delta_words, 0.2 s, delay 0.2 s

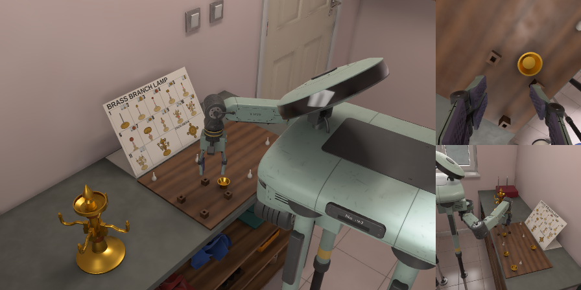R -3 973 1182, -2 100 -4, 99 1 -11, 60. Base. Camera 1903, 1 59 81, 100 -2 0

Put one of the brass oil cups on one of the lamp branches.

R right 40 down 32 away 18 tipaway 2 tipright 1
